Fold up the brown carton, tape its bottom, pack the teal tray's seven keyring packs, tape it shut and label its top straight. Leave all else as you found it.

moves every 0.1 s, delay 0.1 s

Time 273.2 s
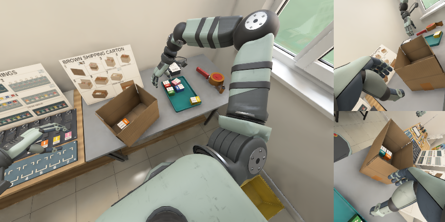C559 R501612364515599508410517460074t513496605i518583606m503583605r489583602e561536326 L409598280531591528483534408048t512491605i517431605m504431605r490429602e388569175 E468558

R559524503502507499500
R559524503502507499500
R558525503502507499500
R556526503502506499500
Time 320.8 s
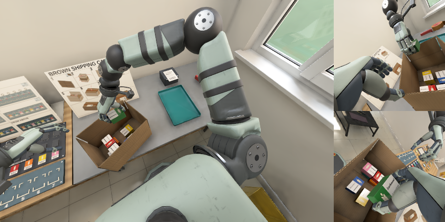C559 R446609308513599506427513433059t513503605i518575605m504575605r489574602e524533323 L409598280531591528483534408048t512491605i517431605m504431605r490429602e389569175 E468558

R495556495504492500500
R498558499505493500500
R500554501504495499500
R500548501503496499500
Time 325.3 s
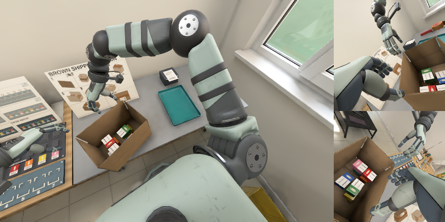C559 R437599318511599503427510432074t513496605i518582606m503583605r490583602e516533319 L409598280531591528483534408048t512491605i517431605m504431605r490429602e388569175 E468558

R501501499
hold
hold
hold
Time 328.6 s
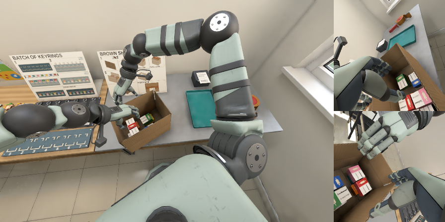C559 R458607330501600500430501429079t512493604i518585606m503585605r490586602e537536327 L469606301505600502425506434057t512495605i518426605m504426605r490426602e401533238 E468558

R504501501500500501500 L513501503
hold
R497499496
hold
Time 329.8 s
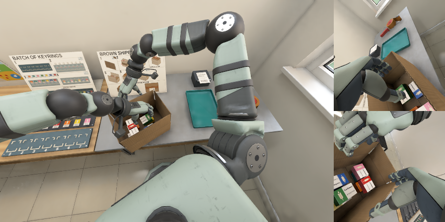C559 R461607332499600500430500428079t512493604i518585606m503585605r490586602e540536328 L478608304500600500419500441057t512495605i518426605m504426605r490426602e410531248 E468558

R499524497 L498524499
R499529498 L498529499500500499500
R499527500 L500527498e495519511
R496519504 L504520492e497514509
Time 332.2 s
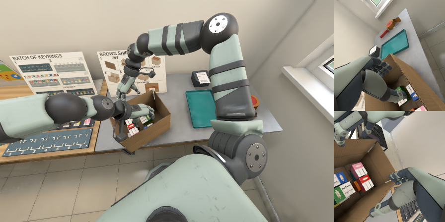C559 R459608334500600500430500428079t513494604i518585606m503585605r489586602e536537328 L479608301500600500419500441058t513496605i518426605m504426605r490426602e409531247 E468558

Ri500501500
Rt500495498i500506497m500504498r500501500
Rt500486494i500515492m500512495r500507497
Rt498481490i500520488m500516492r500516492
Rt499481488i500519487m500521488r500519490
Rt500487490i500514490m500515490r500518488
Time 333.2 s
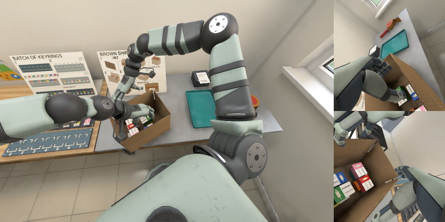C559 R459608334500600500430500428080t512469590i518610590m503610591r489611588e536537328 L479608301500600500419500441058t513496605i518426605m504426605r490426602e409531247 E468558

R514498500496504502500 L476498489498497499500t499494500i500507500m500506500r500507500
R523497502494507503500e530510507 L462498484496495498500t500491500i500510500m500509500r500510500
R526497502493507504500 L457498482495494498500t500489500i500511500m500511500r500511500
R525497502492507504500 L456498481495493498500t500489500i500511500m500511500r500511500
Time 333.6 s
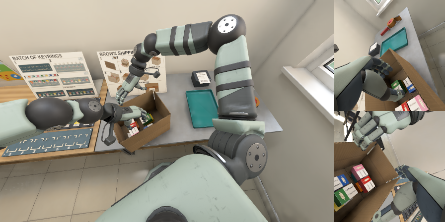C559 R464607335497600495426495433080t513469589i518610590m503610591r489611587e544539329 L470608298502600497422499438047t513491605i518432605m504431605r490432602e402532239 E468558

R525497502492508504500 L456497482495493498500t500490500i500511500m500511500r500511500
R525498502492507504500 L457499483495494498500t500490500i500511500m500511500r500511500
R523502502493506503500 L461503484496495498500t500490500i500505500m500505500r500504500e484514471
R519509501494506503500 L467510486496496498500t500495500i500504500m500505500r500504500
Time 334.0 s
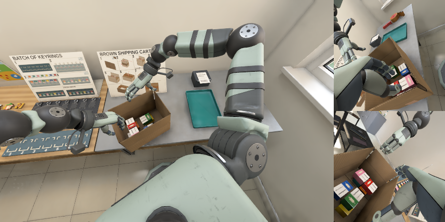C559 R475606336490598484420482442080t513469589i518610590m503610591r489611587e559544330 L451607290506599490428497431021t513479605i518446605m504445605r490445602e393535223 E468558

R514517500495505502500 L474518489496496499500t500496500
R510526500496503501500 L482526493t500495498i499504499m500502499
R505535500498501501500 L491535496499499500500t500499500i500501500m500501500r499500500
R501535499 L497535498t500499500r500501500
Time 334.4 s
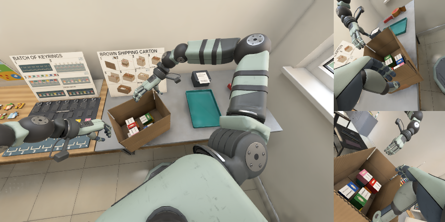C559 R481614336485596477417475450080t513469589i518610590m503610591r489611587e567550331 L439614286509599486432495427010t513472605i518450605m504450605r490449602e388542217 E468558

R499520498 L500519499
R500505498 L501504499
L501499498
hold
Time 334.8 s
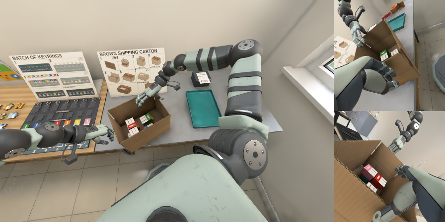C559 R481623336485596477417475450080t513469589i518610590m503610591r489611587e565554332 L438624286509599485432495427009t513471605i518450605m504450605r490450602e387545219 E468558

Rt500499499
hold
R499500500 L500500501
R499500500
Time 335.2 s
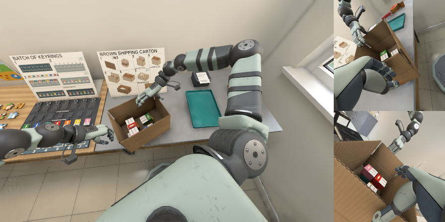C559 R481623336485596477417475450080t513469589i518610590m503610591r489611587e565554332 L438624286509599485432495427009t513471605i518450605m504450605r490450602e387545219 E468558

hold
L500499499
hold
R499499499t499500500
R492501494 L507501503
R483503488 L515503508
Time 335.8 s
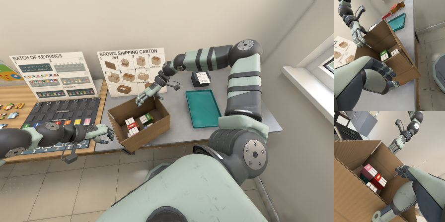C559 R481623336485596477417475450080t513468589i518610590m503610591r489611587e565554332 L438624286509599485432495427009t513471605i518450605m504450605r490450602e387545220 E468558

R481504487e487507505 L520504512
R483504488 L523504514
R485505489 L524506515
R485506488 L523509515m499497501
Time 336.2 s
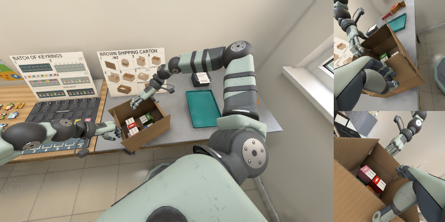C559 R474625332485596477417475450080t513468589i518610590m503610591r489611587e560556334 L446625291509598485432495427007t513471605i518450605m504452605r490450602e390545229 E468558

R484510488501500500500 L521513513m499496501e508510527
R484514488501500499500 L518517510m499494502
R486520488503499496500 L514520508m500493502
R488524490505499493500t499501501 L509520505i500497501m500493502
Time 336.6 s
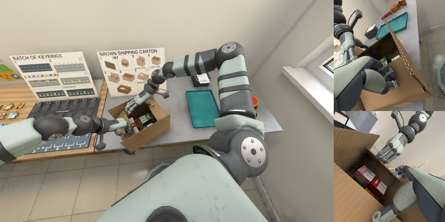C559 R466631327487597478417477450080t513468588i518610590m503610591r489611587e551558336 L455632297509598485432495427006t513471605i518453605m503453604r490450602e394549242 E468558

R491527492507499490500 L505515502m500493502
R495528493509498487500 L502510500i499496501r500499500
R498520495507498490500t499501501
L500503499i500499500m500494503
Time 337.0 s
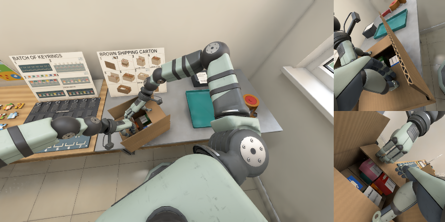C559 R464641325501599487416494447080t512468588i518610590m503610591r489611587e541557335 L457637299509599485432495427008t513471605i518450606m503451604r490451602e394551244 E468558

Li500501500
Lm500499501
L500499499i500501500
L500486499m500499501
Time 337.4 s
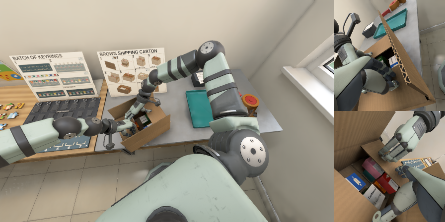C559 R464642325505599490416498446080t513469588i518610590m503611590r489611587e539556335 L457638299509599485432495427010t513471605i517449606m503448606r490450602e395552245 E468558

L501470500
R501502499 L501461500m500502500
R501502499500500499500t500501501m499499501 L501460499m500503499
L502460499e502482488
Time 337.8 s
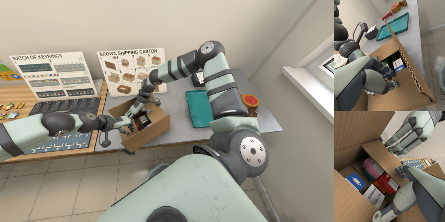C559 R463642325504599489416498446080t513469589i518610590m504611590r489611587e539556335 L458625299509599485432495427010t513471605i517450606m503448606r490450602e396542240 E468558

Rt500501502 L502463497499500499500
Rm499498502 L507472490495500496500
L514483482491501493500
L519491476487502491500
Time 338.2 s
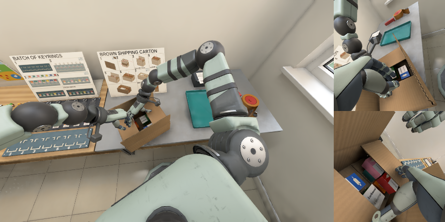C559 R463642325505599490416498446080t513469589i518610590m504611590r489611587e538556335 L459612297511598482432495427009t513471605i517450606m503450606r490450602e396538236 E468558

L522496472485503489500
Rt499501500 L523498471485503488500
L523499470485503488500
L520502473486503489500
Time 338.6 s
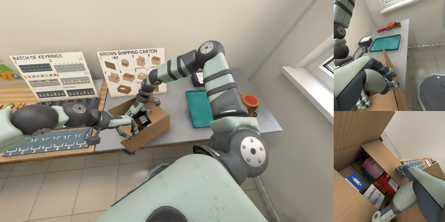C559 R463642325505599489416498446080t513469589i518610590m504611591r489611587e538556335 L469609285525589462428491431009t513471605i517450606m503450606r490450602e395540236 E468558

Rm499498502 L517507477486502490500
L509517489488501492500
L499526502491501493500e497528515
Rm499498501 L490526515495500496500
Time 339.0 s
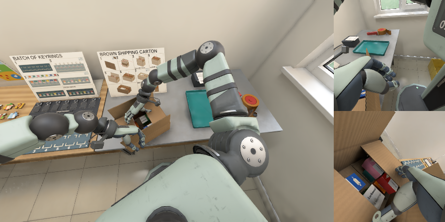C559 R463642325504599490416498446080t513469589i518610590m503611591r489611587e538556335 L476612276535575444424488436009t513471605i517450606m503450606r490450602e393547240 E468558

L484521523497500498500
L481518527497500498500
Rm499498501 L480520529494499497500
L480522529492499496500
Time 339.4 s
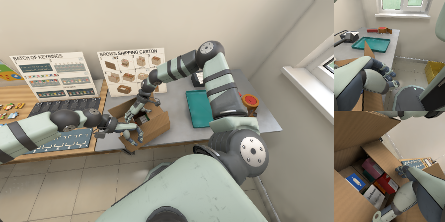C559 R463642325505599490416498446080t512469588i518610590m503611591r489611587e538556336 L470621285539570440423488437009t513471605i517450606m503450606r490450602e394555246 E468558

L480521528492499496500r499500501
L485520521499500500500
L491519513508500506500
Rt501501502m502497502 L495513506509499507500
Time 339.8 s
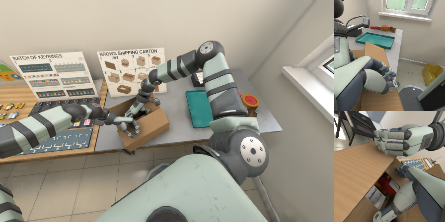C559 R463642325504599490416498446080t512469588i518610590m502611591r489611587e538556335 L463630295541564435422487438009t513471605i517450606m503450606r490451602e399562254 E468558

Lr498496501
L497504501r498495501
Rt503501501 Lr498494502
Rm502497501 Lr498494502
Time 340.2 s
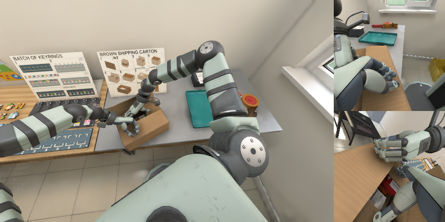C559 R463642325504599490416498446080t511469589i518610590m503611591r489611587e538556336 L462633297538571440423488437009t513471605i517450606m503450606r490453601e399561255 E468558

Rt503500500 Lr498493502
L499501500
Rm501498502 Lr498492503
R501493500501501500500t503500501 L499502500505500504500
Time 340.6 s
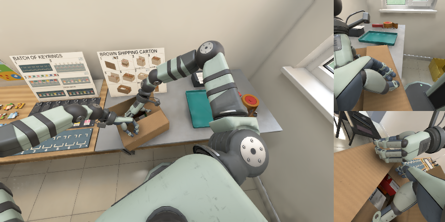C559 R463642325504599490416498446080t512469589i518610590m503610590r489611587e538556335 L462633297538571440423488437009t513471605i517450606m503450606r489452601e399561254 E468558

R499478504503501501500 L499503499514501509500r498492503
R497466507504501501500t501500500m500499501 L499504497519501512500r498492503
R496461507504501501500t498500499m499501499 L498504496520501513500r498492503e495485488
R496461507504502502500m499502499 L497505497520501513500
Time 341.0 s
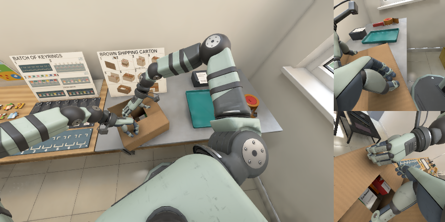C559 R462632327503600494415499447080t515469590i518610590m504609592r489611587e540551334 L462634297527586456424491436009t513471605i517450606m503450606r489450602e398555252 E468558

R495462508504502502500e507484494 L498505497520501513500r498493502
R493469511505501502500 L498505497517501511500
R489477517505500502500 L498504498513501508500r499494502
R485486524506500503500 L498503499508500505500r499495502
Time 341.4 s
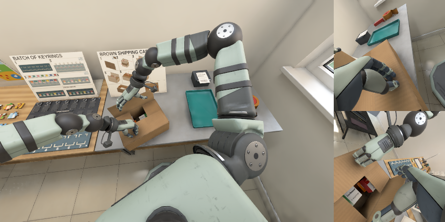C559 R459617332500600501414500449080t513469589i518610590m503610591r489611587e543543332 L461636297512597481424496435009t513471605i517450606m503450606r489448603e397550247 E468558

R482495529506500504500
R481499531506500504500 Lr500497501
R481500531506500504500 Lr500498501
R483504527508500504500
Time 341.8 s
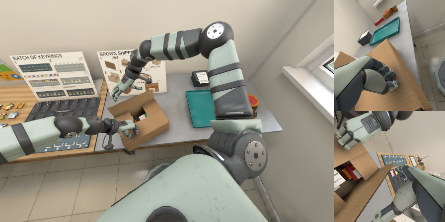C559 R451614345494599509414500449080t513469589i518610590m503610591r489611587e537542331 L461636297509599486424497435009t513471605i517450606m503450605r489447603e397549246 E468558

R487511521509500505500 L499502499r500499501
R493520512511500507500
R500528502512500508500
R507528489513500508500e517512507 Lr499500500
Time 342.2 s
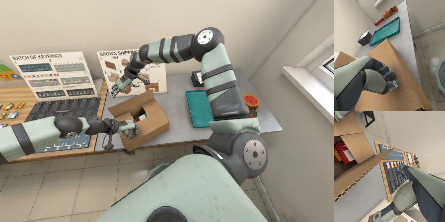C559 R447621354486596524414500449080t513469589i518610590m503610591r489611587e533546331 L461636297509599486424498435009t513471605i517450606m503450605r490447603e397549246 E468558

R513520477512500507500e524508506
R518514470511500506500e525502503 Lm500499500r499500500
R520511467509500506500e523503502
R519514468502500502500 Lr500501500
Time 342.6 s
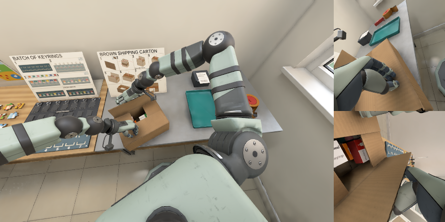C559 R453629343476588541414500449080t512469589i517610589m503610591r489611587e545549334 L461636297509599486424498435009t513471605i517450606m503450605r489448603e397549246 E468558

R517518471494500495500
R514519477486500491500
R510518483480499488500 Lr500501500
R508519487478499485500i504499501
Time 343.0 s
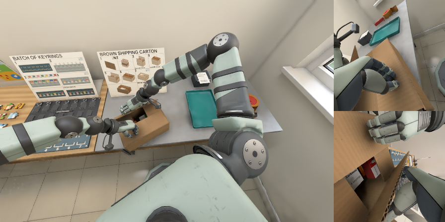C559 R458635334483594528413499450080t510469589i512611588m502611591r489611587e546550334 L461636297509599486424497435009t513471605i517450606m503450605r489449602e397549246 E468558

R506518490477499485500t504500501 Lr500501500
R505514492483499489500t504499500i508498502 Lm500498501
R504508495492499494500t505499500i506498502
R503505496t506500500i506498502m503499501
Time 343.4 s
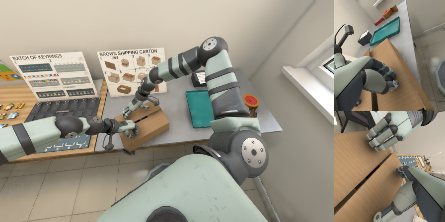C559 R460640330498600502414499450080t510469589i517611589m501612590r489611587e540553334 L461636297509599486424497435008t513471605i517450606m503451605r489450602e397549246 E468558

hold
Rt505500500m504498501 Lr501500500
Rt504500500
Ri502498502m503497501 Lm500498502
Rt504500501m503497502
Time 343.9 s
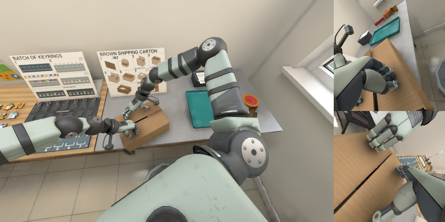C559 R460640330498600501414499450080t513468588i519610589m503612590r489611587e539553334 L461636297509599486424497435009t513471605i517450606m504450605r490450602e397549246 E468558

Rt503500501i501498502
Rm502497502 Lr499500500
hold
Lm500497502
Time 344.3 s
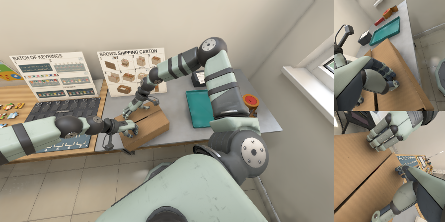C559 R460640330498600501414499450080t514468589i519610590m504612590r489611587e539553335 L461636297509599486424498435009t513471605i517450606m504450605r490450602e397549246 E468558

Ri501498501m501496502
Rt502500500i500498501
Lm499497502
hold
Rt501501500m501496503
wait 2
Rm501496503
hold
Rt500501501i500499501
R501493501 L500491496m500496502
